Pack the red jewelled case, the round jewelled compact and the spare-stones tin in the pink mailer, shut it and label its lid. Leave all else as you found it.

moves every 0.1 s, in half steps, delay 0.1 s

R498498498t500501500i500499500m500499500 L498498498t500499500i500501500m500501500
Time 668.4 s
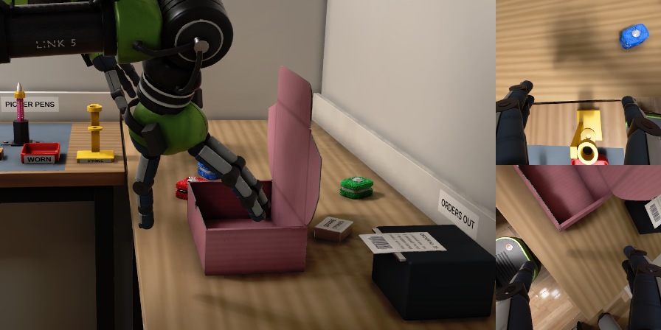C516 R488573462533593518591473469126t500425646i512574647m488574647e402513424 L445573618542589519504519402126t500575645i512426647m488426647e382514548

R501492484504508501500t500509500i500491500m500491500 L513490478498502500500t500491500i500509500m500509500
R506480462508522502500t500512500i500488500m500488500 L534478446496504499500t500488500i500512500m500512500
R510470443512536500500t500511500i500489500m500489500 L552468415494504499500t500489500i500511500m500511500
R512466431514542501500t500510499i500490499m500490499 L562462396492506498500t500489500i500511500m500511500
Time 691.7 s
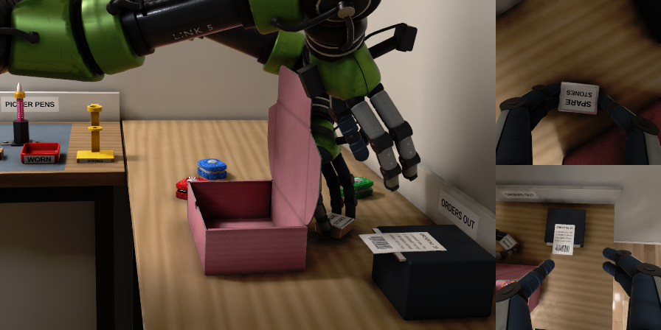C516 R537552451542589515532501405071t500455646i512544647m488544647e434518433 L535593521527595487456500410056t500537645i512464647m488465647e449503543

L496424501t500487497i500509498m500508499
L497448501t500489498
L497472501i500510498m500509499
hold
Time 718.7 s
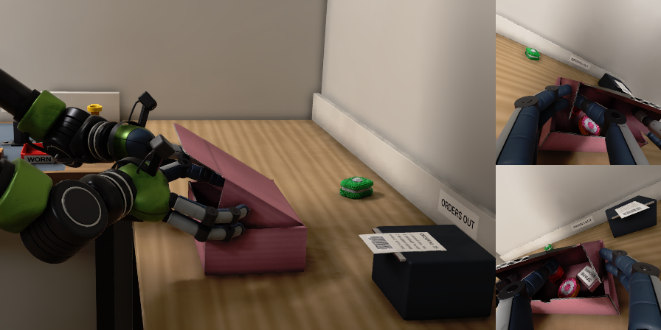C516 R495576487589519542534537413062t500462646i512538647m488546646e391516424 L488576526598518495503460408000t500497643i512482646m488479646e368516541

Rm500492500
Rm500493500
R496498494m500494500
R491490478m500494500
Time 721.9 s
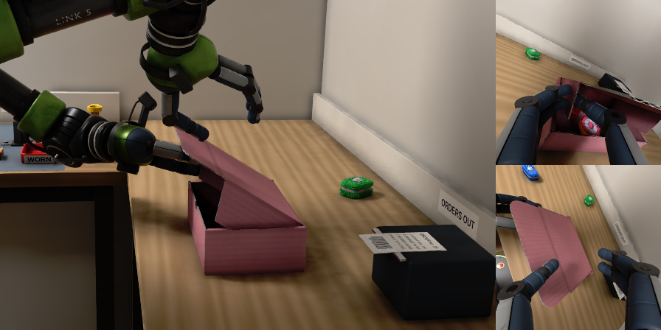C516 R494552496548573549586451489057t500462646i512537647m488536647e406519430 L488576526598518495503460408000t500497642i512482646m488478646e368516541

R490504550474468490500
R494502530483480494500
hold
hold
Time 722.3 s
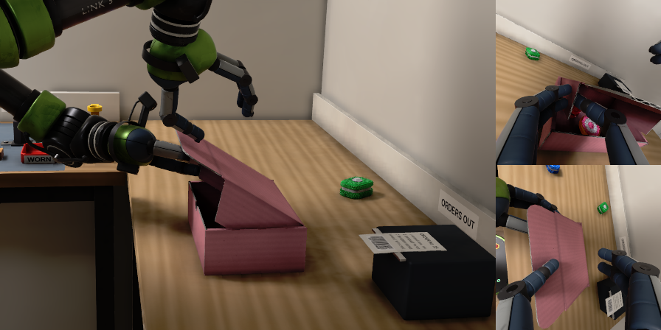C516 R492553505543577546583446513057t500462646i512537647m488536647e414520433 L488576526598518495503460408000t500497642i512482646m488478646e368516541

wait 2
Lt500496498i500504499m500503500
Lt500499500i500501500m500501500
Lt500501500i500499500m500499500
Lt500503500i500497500m500497500
Lt500504500i500496500m500496500
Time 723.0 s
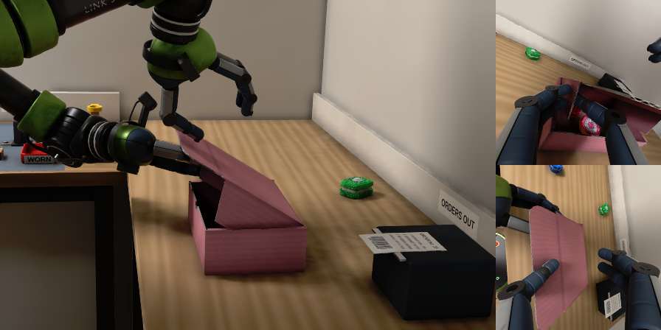C516 R492553505543578546583446515057t500462646i512537647m488536647e414520433 L488576526598518495503460408002t500498643i512481647m488478646e368516541

Lt500512501i500493500m500492500
Lt500524502i500489500m500485500
Lt500523502i500493500m500484500
Lt500517502i500498500m500486500
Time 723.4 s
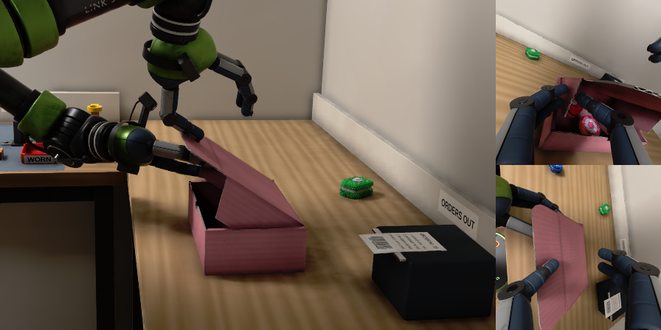C516 R492553505543578546583446514057t500462646i512537647m488536647e414520433 L488576526598518495503460408020t500509644i512475647m488469646e368516541

Lt500508501i500502500m500498501
Lm500505501
Lt500502500i500502500m500509500
L494496506m500509500
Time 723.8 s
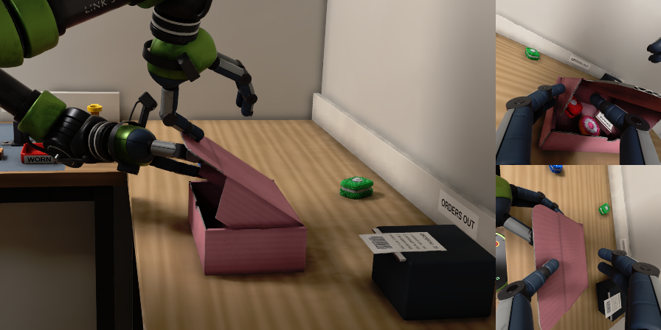C516 R492553505543578546583446514057t500462646i512537647m488536647e414520433 L488576526598518495503460408042t500526645i512473647m488460647e368516541

L484492520m500508500
L472486530503500503500m500508500
L457484531510498512500
L447484530518498521500
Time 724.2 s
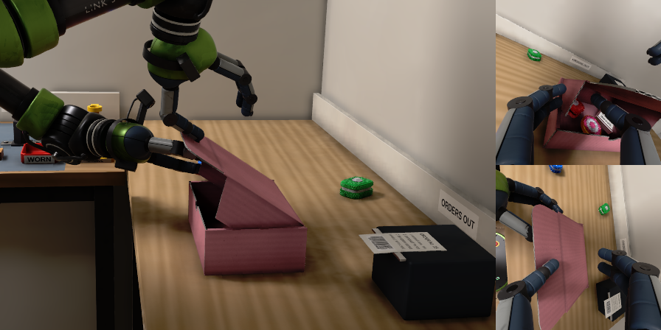C516 R492553505543578546583446514057t500462646i512537647m488536647e414520433 L486575529598518495503460408038t500527645i512474647m488470647e366515538

L449488530523496530500
L464494536524496534500
L486502544524494539500
L516506550521498542500
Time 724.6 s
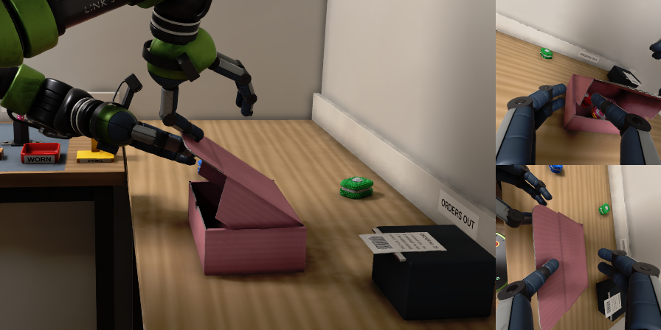C516 R491553505543578546583446514057t500462646i512537647m488536647e414520433 L478574534595532499509471405037t500527645i512474647m488473647e357511531

L547504559515508542500
L570496559506518543500
L584484550496524541500
L592474529491526542500
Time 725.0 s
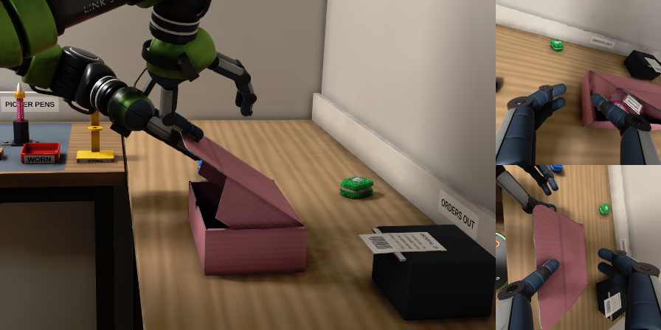C516 R491553505543578546583446514057t500462646i512537647m488536647e414520433 L483574542585552500510482402037t500527645i512474647m488473647e362513528

L593472502489524541500
L594476477490522539500
L591486454493518536500
R491510495 L588500438497516533500
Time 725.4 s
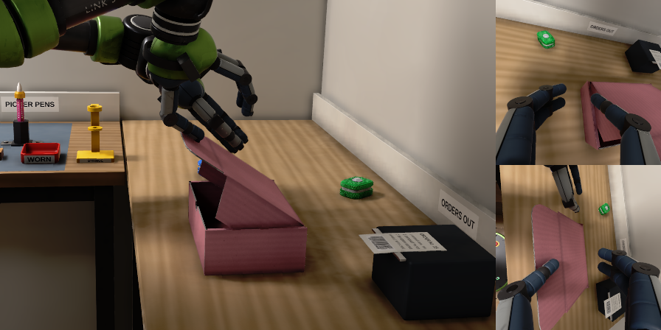C516 R492553505543578546583446515057t500462646i512537647m488536647e414520433 L499571544570570486501479402037t500527645i512474647m488473647e381519537

R478534485 L585514424498514529500
R463558478 L580528414499514527500
R454574479t500499500 L572540407499514525500
R452580485 L561552403499514525500
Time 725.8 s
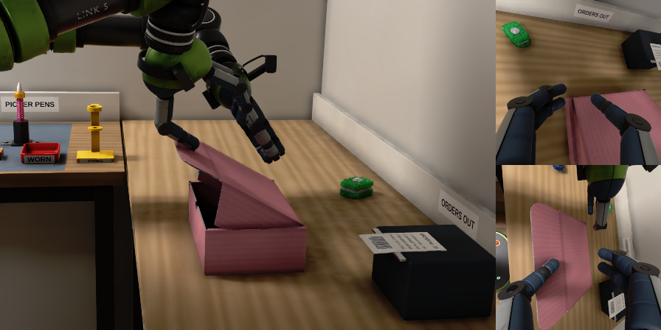C516 R489558504543578546583446515057t500463646i512537647m488536647e411520431 L513573533555581479497477403037t500527645i512474647m488473647e399520543

R457584489 L546560404499514525500
R465580491 L528558417499514525500
R474572495t500498500 L512546436497514525500
R484560496 L502530460497510520500
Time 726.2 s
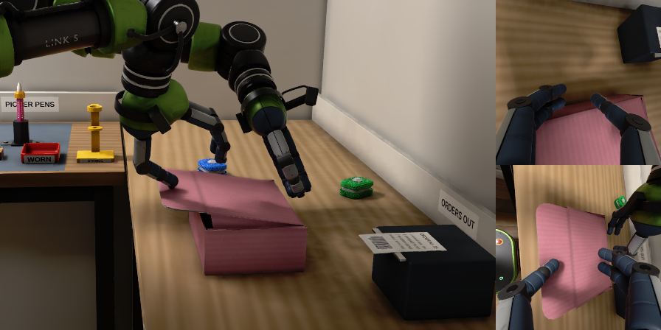C516 R483569502543578546583446514057t500463645i512537647m488536647e405519426 L521582520543587476493476403037t500527645i512474647m488473647e416518544

R490552498
R496544499 L496506492500504506500
R500540500
R504530499
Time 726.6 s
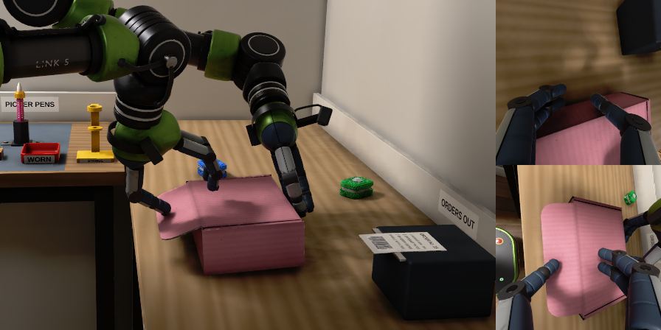C516 R481580501543578546583446515057t500463645i512537647m488536647e404519425 L521587513532591473491474404037t500527645i512474647m488473647e422516543

R506520500t500498500 L500500500500500500500
hold
hold
L498498499
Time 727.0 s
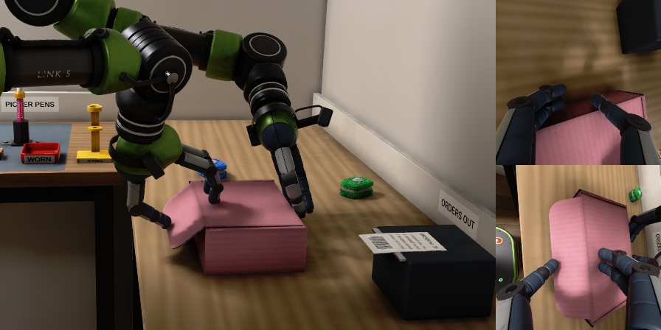C516 R481584501543578546583446515058t500462645i512537647m488537647e405519426 L521587513531591473490474404037t500527645i512474647m488473647e423516543

hold
R497500501499500497500
R492504499502500490500t500499501
R485506499503500480500
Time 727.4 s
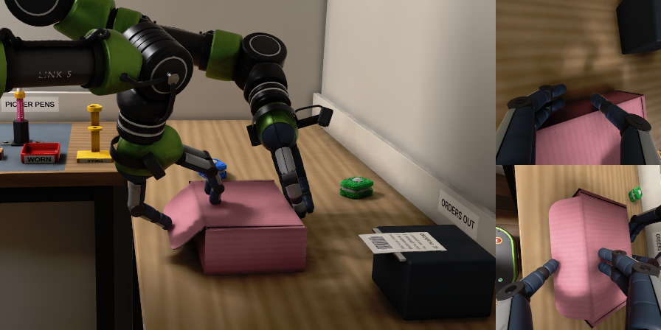C516 R482584501543578546583446515059t500461645i512537647m488537647e405519426 L521587513532591473490474404037t500527645i512474647m488473647e423516543

R486506497503500480500
R490502498502500488500
R498484499499500502500t500499500
R502466501497500514500
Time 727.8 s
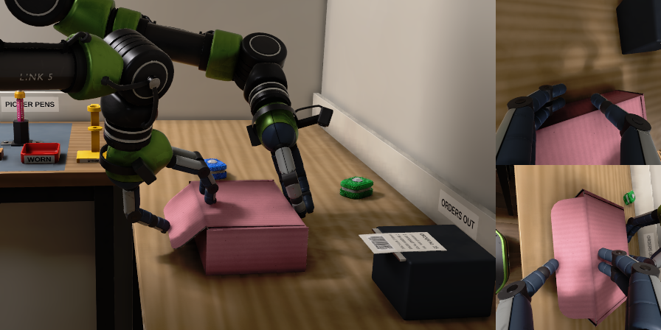C516 R480585501550573547578438514058t500462646i512537647m488537647e402518422 L521587513532591473490474404037t500527645i512474647m488473647e423516543

R508450503498500516500
R512446502498500512500t500501500
R516450504
R519456505500500500500t500503500
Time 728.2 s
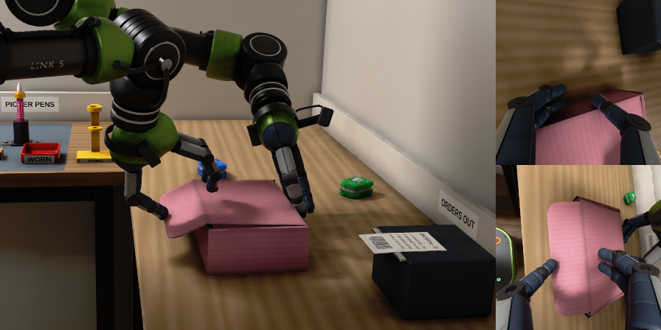C516 R481580501545577546581444514061t500459646i512537647m488537647e404519424 L522587513532591473490474404036t500527645i512474647m488473647e423516543

R524466504502500494500t500504499
R530474506501500492500t500505499
R534484506t500507499
R540494508501500498500
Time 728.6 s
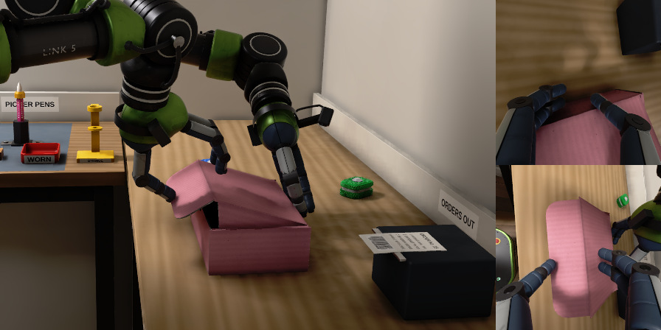C516 R484573502544577546582444515062t500458645i512537647m488537647e405519426 L522587513532591473490474404036t500527645i512474647m488473647e423516543

R544504507499502502500t500507500
R546510508501502504500
R536510507499500504500
hold
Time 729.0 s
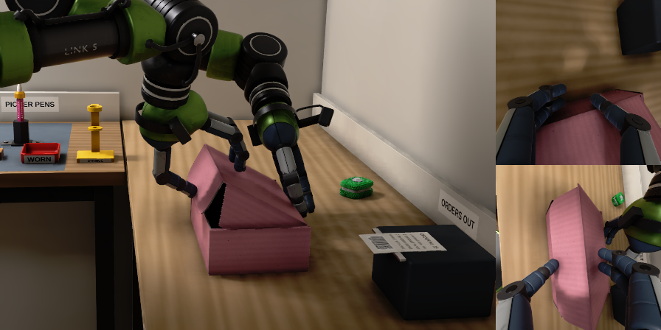C516 R491573503544577546582444514057t500463645i512537647m488537647e410520430 L522587513532591473490474404036t500527645i512474647m488473647e423516543

hold
R500500500500500500500
Rt500501500
hold
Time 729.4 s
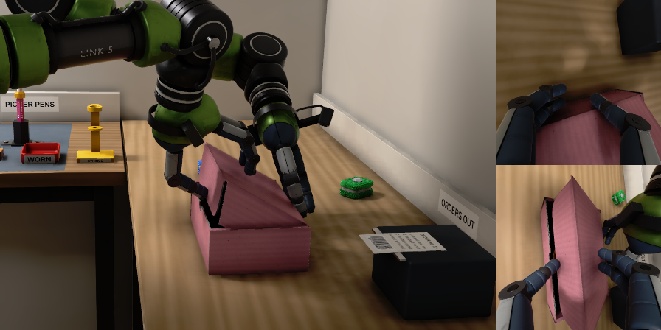C516 R493574504543578546583446515056t500464645i512537647m488537647e413520432 L522587513532591473490474404036t500527645i512474647m488473647e423516543

R502500501499500504500t500500501
R506504502498500512500t500499500
R512508502497502520500 Lt500501500
R513512505496502524500
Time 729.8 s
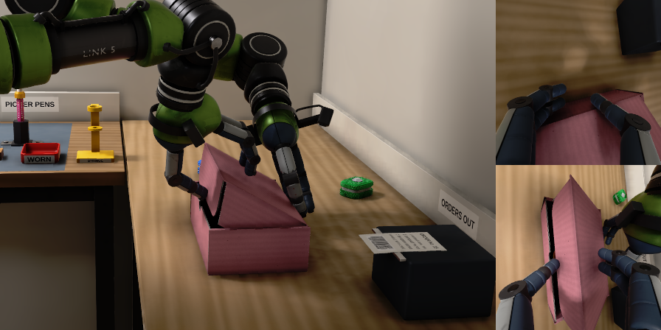C516 R494574504541579545584448515057t500463646i512537647m488537647e414520433 L522587513532591473490474404036t500527645i512474647m488473647e423516543

R513512505495500526500
R508510503495500526500
R504508501497500526500t500501500
R499508502496500522500
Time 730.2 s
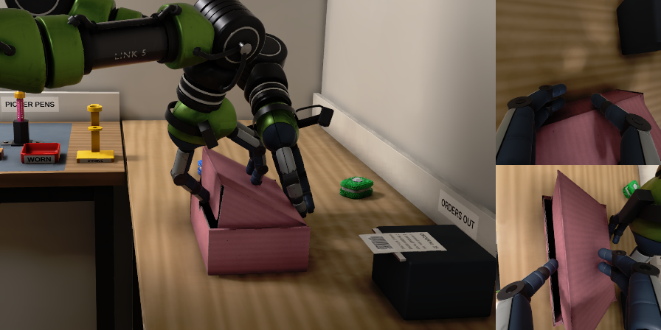C516 R495576504532584543590459516058t500462645i512537647m488537647e421520438 L522587513532591473490474404037t500527645i512474647m488473647e423516543

R497508501497500520500
R496508501498500518500
R490508498498500516500
R482510496498500512500m500499500
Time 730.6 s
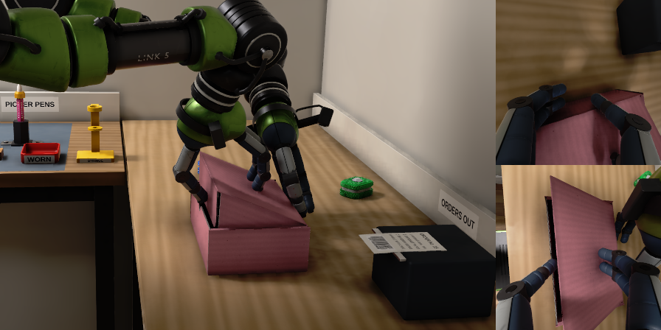C516 R495577504520589541594471516060t500461646i512537647m488539646e427519441 L521587513532591473490474404037t500527645i512474647m488473647e423516543

R474514495t500505499i500497500m500496500
R472518494500500500500t500507499i500495500m500493500
R474520495501500496500
R480520497502500494500t500506499i500496499m500490499
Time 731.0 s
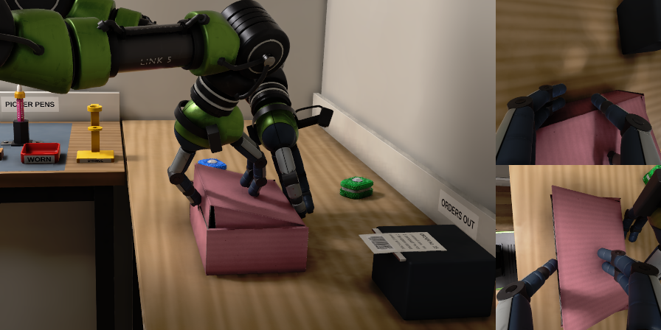C516 R493579504516590541596475516059t500463645i512535647m488543647e426519440 L521587513531591472490474404037t500528645i512474647m488473647e423516543

R488522498t500506499i500495499m500489499
R492524499499500497500t500504500 Lt500499501
R494524498t500502500i500498500m500492500
Rt500500501i500501501m500493500
